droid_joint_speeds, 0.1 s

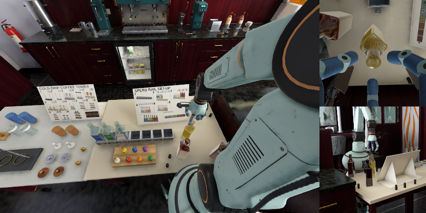R joints 25 -2 136 5 41 24, 273 -123 1036, 0 2 -100, 61 -79 -1, 48, tips 0 -32 146, 28 16 147, -28 16 146. Torso joints 305. Base. Camera 40 179 1552, 58 -26 -77, -41 -91 0

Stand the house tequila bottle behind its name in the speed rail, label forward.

[0.06, 0.07, 0.03, -0.02, -0.10, 0.02, 0.66, 0.000, 0.000, 0.000, 0.000, 0.000, 0.000, 0.000, 0.000, 0.000, 0.000, 0.000, 0.000, 0.00]
